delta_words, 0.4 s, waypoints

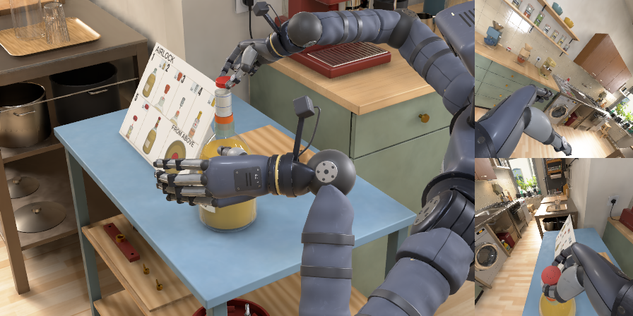R -44 649 1539, -66 72 -20, -29 0 96, 26, tips 15 18 124, 15 72 125, 6 45 63, -10 43 56, -22 42 51. L -85 554 997, -61 22 76, 79 10 61, 96, tips 15 12 123, 21 -106 124, 4 -106 125, -13 -107 122, -28 -104 102. Base. Camera 1799, -1 49 87, 100 3 0

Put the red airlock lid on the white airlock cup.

R left 8 down 4 near 8 tipaway 0 close 16t501509499i501492499m500500500r499500501l501499501 L right 1 up 1 away 1 tipaway 0 B500500500
